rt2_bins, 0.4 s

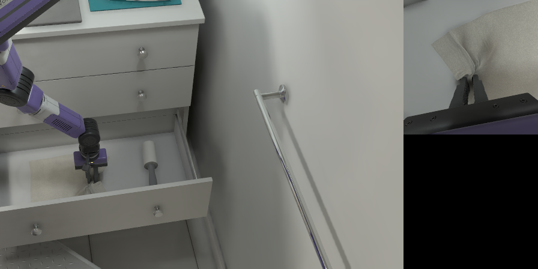R 575 -52 355, 1 -1 -100, -69 73 -1, 13. Camera -414 -937 2180, 58 28 -76, 52 -85 9

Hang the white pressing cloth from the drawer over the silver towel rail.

0 128 128 130 129 128 127 242
